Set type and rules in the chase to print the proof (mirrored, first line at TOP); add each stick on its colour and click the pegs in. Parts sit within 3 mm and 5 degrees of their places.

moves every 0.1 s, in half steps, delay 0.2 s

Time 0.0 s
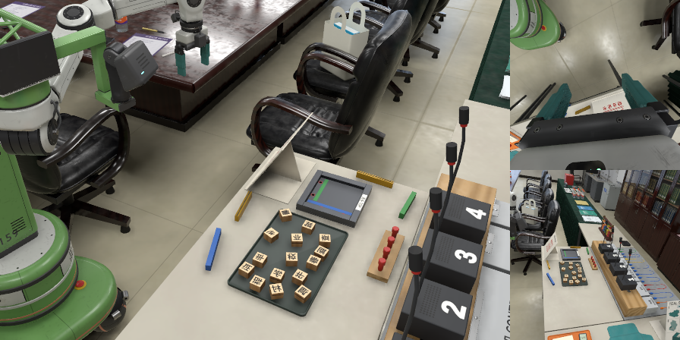C538 R458689624500600499564500577094e382644594

hold
R500496500
R500486500e500486500
R500472500e500472500
R500460500e500460500
R500452500e500456500
R500444500e502452498
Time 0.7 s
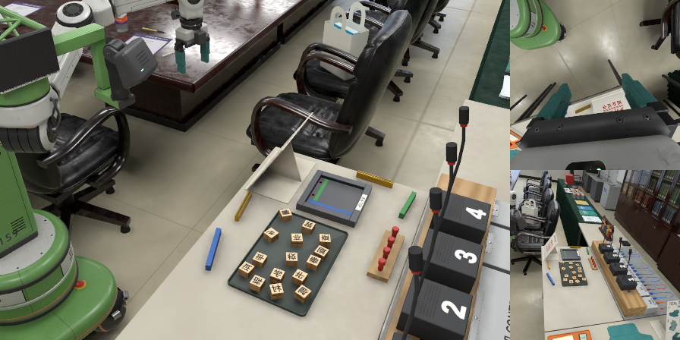C538 R458685624500600499564500577094e382639594

R500450500e502454498
R500456498e500458500
R500458498e500458500
R498458500e500458500
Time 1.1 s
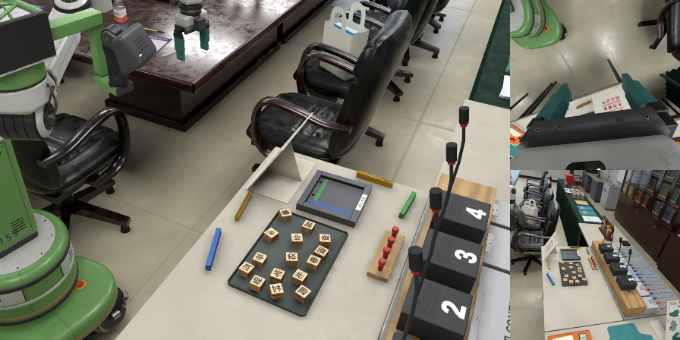C538 R458674624500600500564500577094e382629594

R498462500e500462500
R500464500e500464500
R500464500e500464500
R500462500e500464500
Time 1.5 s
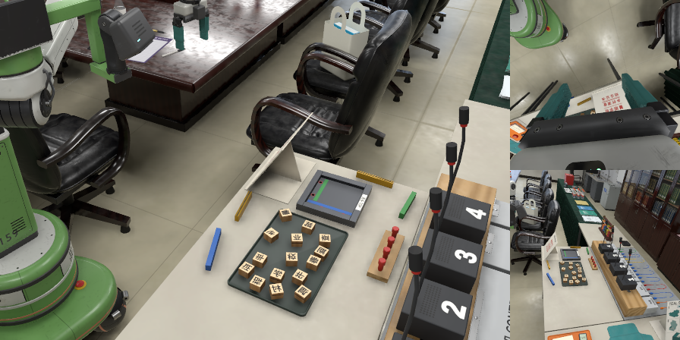C538 R458666624500600499564500577094e382621594

R500464500e500464502
R500460500e500460502
R500460500e498456500
R500466500e498460502
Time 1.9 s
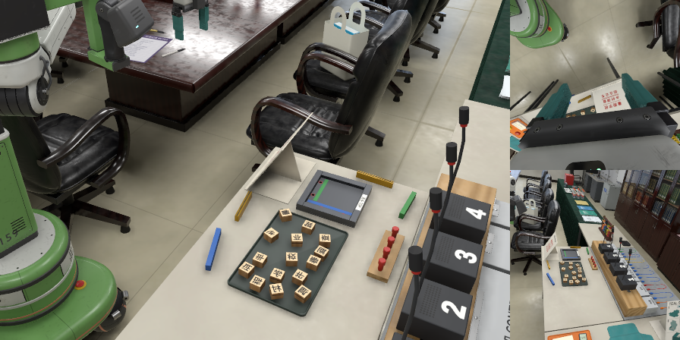C538 R458658624500600499564500577094e382613594

R500478500e498472502
R500490500
hold
hold
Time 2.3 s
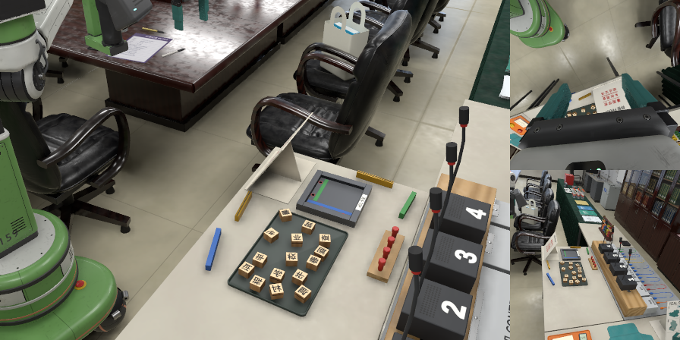C538 R458652624500600499564500577094e382607594

hold
hold
R499522486500502500460
R498550472500506500460
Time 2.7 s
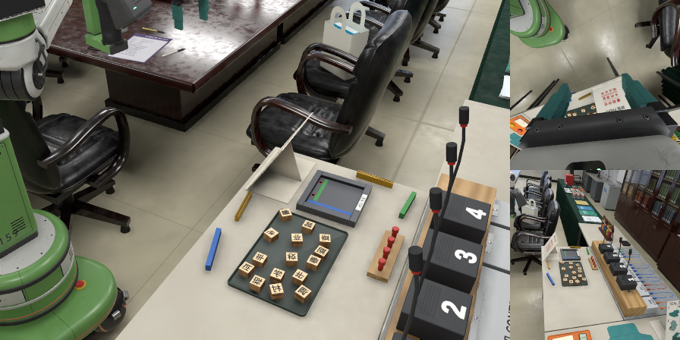C538 R458652624500600499564500577094e382607594

R497584454500510500460e473532512
R498606442500512500460e475542514
R498618434500514500462e481552515
R498620434500514500500e489556513
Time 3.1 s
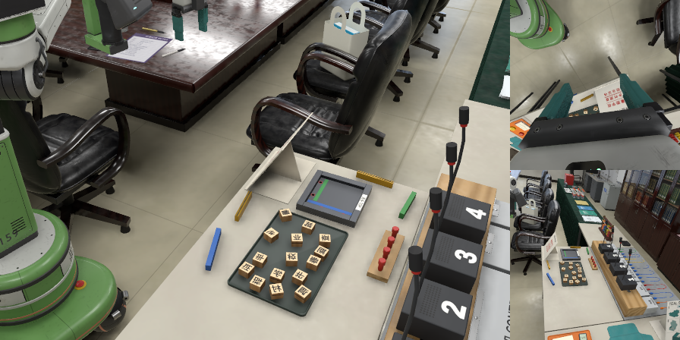C538 R458665617500600500567500574078e377613597

R498620434500512500500e493560512
R498620434500512500500e499560510
R498620434498514500500e508560507
R498618434498514500500e514558503
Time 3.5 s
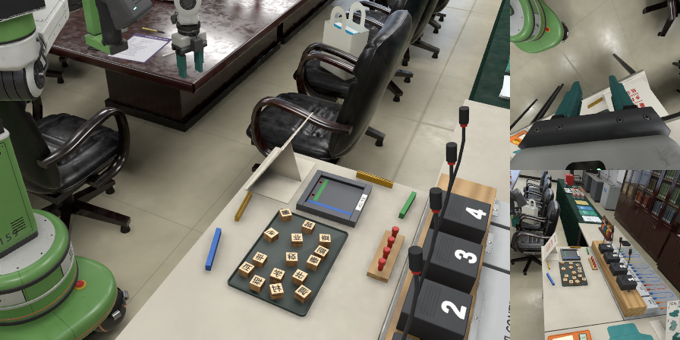C538 R458691603500600500574500567045e376626599

R498618434500514500500
R499616432500514500500
R499608422500518500500
R502596408500524500500e537552492
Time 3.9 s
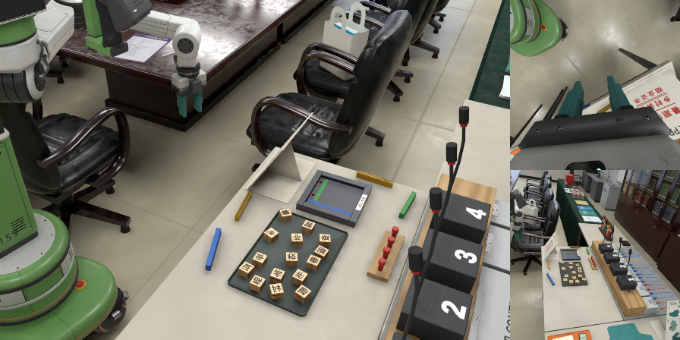C538 R458716589500600500581500559045e379639600

R505574392500532500500e549536489
R508556380500540500500
R509540370498544500500
R511526366498544500500
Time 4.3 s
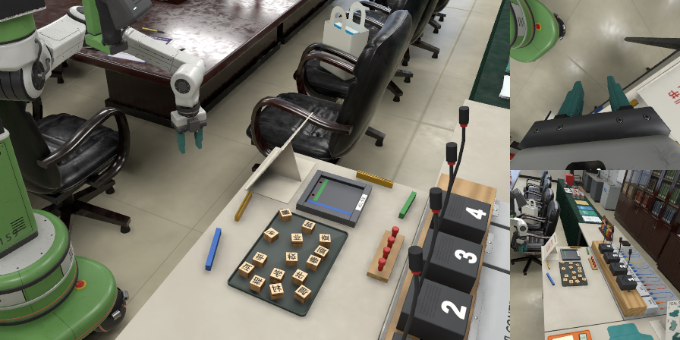C538 R459735568500600500591500542045e390649597

R511516364500546500500
R511508364500548500500e597512460
R511502364500548500500e601506453
R513498365500548500500
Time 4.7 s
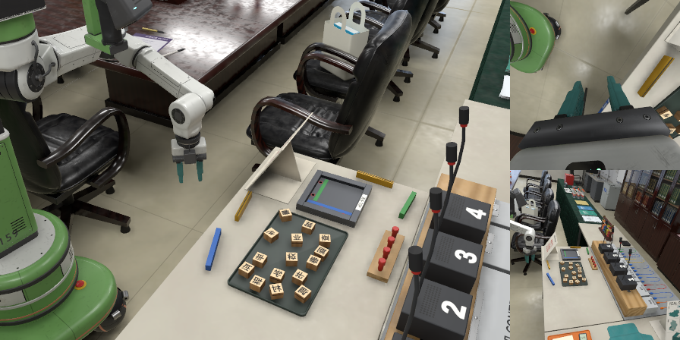C538 R462741539500600500600500509045e408654591

R511496364500550500500
R507496364498552500500
R499496364498552500500
R491496365500554500500
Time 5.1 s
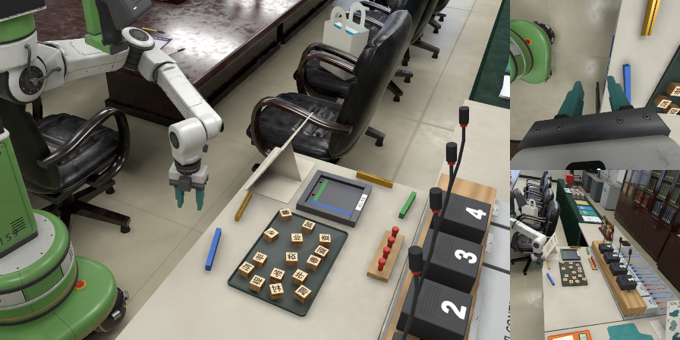C538 R465741510500600500596500473045e430656577

R479496366500556500500e583506401
R467496369500556500500e575502395
R452494373498558500500e565502392
R440494378498558500500
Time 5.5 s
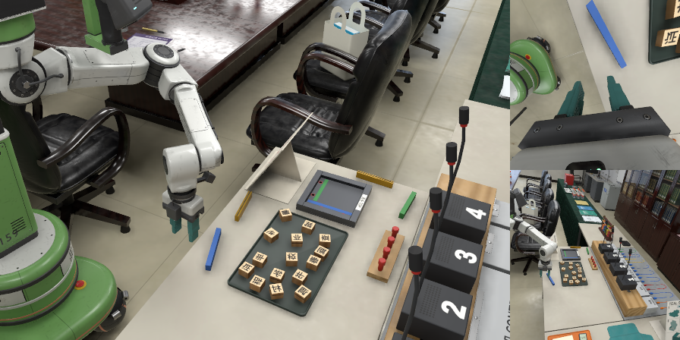C538 R462740481500600500578500437045e448658556

R428496385500558500500
R417496392500558500500
R406496401498556500500
R398494411498556500500e520506383
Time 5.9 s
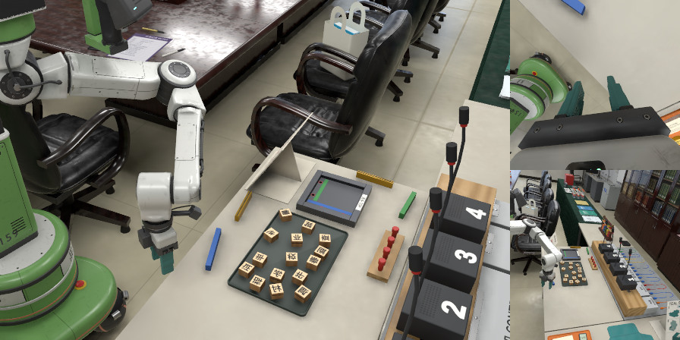C538 R448739456500600501544501410045e458660532

R391496418500554500500e512506377
R387496424500552500500e503510374
R385496428500552500500e493512371
R385496428500552500500e483508367
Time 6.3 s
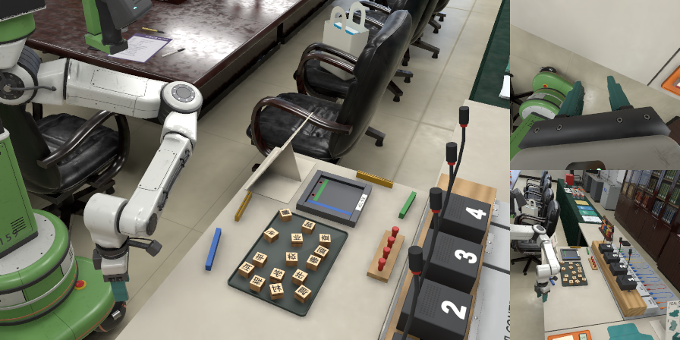C538 R427739437500600500505500400045e461662506

R385496428500550502500e471508366
R385496428500550502500
R386496430498550500500
R392496435498548500500
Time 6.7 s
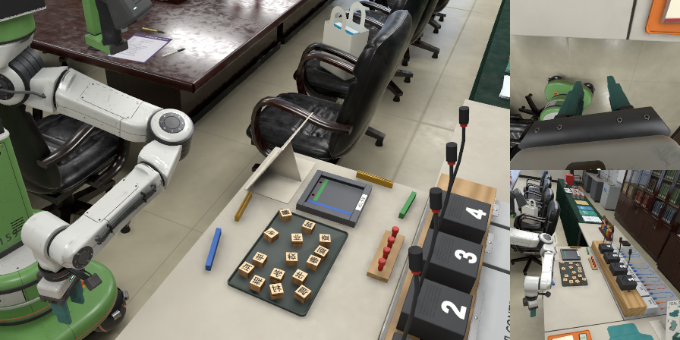C538 R402738421500600501468501405045e456663477

R417496448500536500500
R444498466500524500500
R473498484
R490500495498504502500
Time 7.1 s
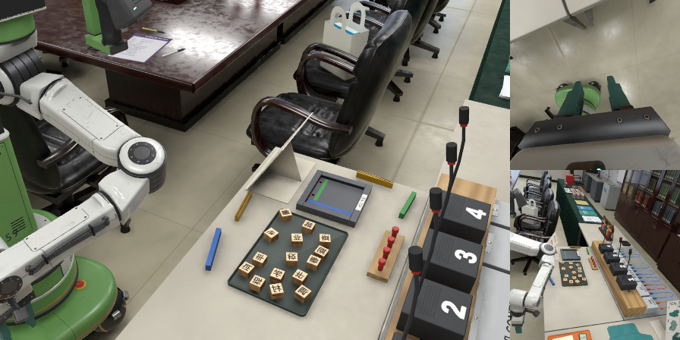C538 R382737408501600501440501420045e445665457

hold
hold
hold
B502501502
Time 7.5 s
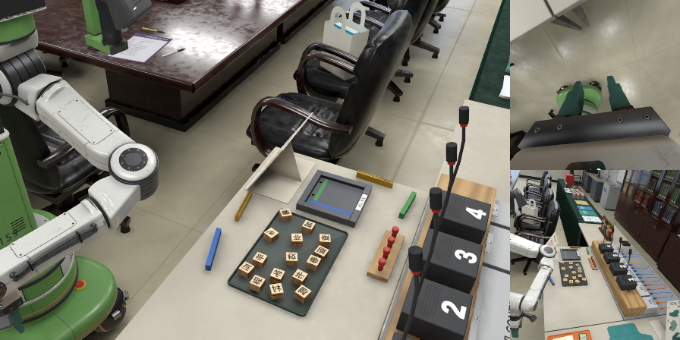C538 R380737407500600500438500422045e445665456

B506504506
B510506511
R502498500 B513509515
B517511519
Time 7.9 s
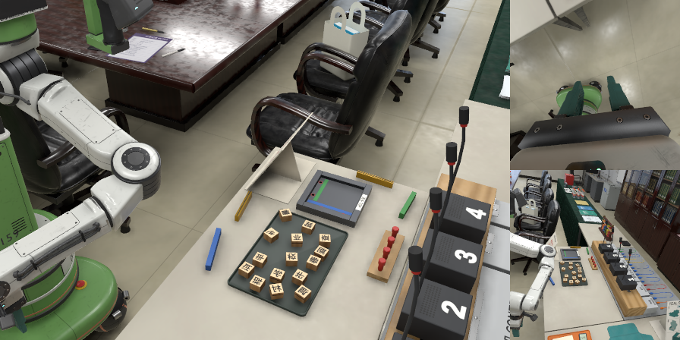C538 R383737408500600500439500421045e449665458

B521514523
B524516527
B527518530
B530520533
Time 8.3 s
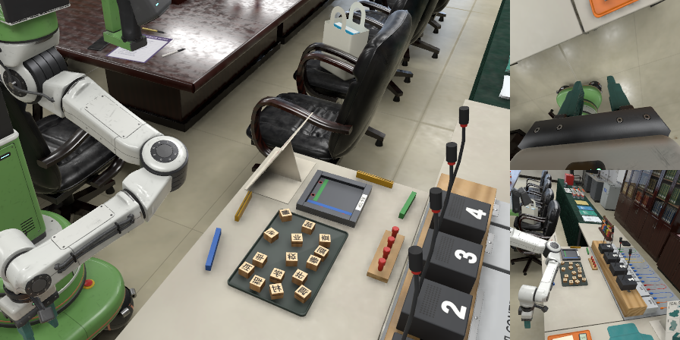C538 R403737412500600500444500417045e467665468

B533522536
B534523538
B536524540
B537526542
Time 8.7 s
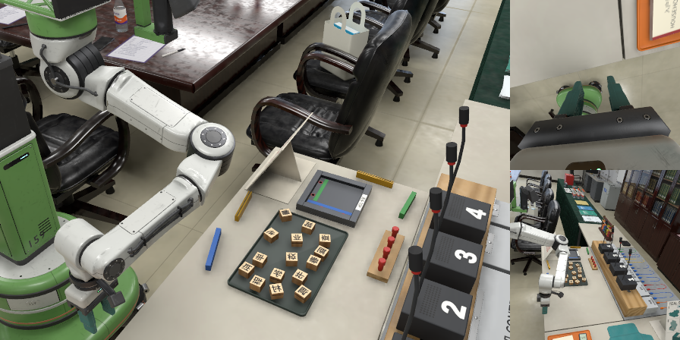C538 R434737421500600500453500412045e492665484

B538527543
B539527543
B539526543
B539526543
